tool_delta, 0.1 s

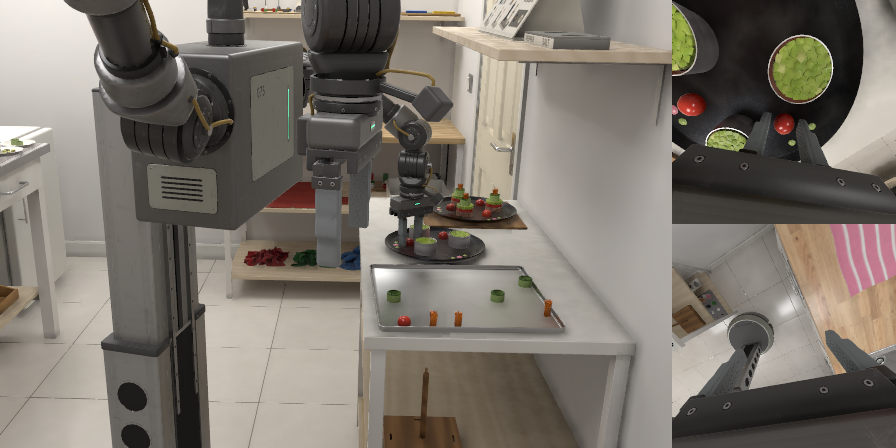R 12 219 657, 0 100 0, -25 0 -97, 110. L 208 618 1804, 0 100 0, -86 0 -52, 36. Base. Camera 1521, 0 30 95, 100 -2 0

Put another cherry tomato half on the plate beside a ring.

R500500500 L501500499500500500501 B500500500
